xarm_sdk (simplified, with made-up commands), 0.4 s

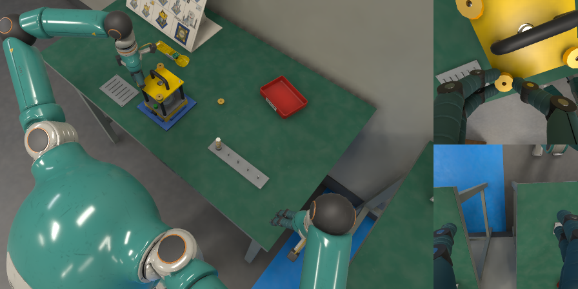R 322 -427 203, 1 1 -100, 0 100 1, 126, tips 0 -75 146, 12 74 147, -12 74 147. L 420 256 152, 0 0 -100, -42 -91 0, 14, tips 0 16 144, 12 -15 145, -12 -16 146. Base. Camera 97 -376 968, 33 31 -89, 65 -76 -2
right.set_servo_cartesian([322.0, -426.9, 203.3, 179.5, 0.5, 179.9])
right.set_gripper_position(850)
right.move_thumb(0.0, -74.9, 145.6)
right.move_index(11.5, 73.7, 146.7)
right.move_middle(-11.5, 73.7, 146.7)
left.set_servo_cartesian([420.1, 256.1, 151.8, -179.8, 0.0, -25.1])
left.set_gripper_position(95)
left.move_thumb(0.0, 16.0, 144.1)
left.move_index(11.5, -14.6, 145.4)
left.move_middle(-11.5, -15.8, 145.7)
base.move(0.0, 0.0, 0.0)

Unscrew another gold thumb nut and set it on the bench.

right.set_servo_cartesian([322.0, -426.8, 203.4, 179.5, 0.5, 179.9])
right.move_index(11.5, 73.6, 146.8)
left.set_servo_cartesian([421.7, 256.9, 151.7, -180.0, 0.2, 25.1])
left.set_gripper_position(4)
left.move_thumb(0.0, -1.4, 136.0)
left.move_index(11.5, -2.5, 141.1)
left.move_middle(-11.5, -0.8, 139.7)
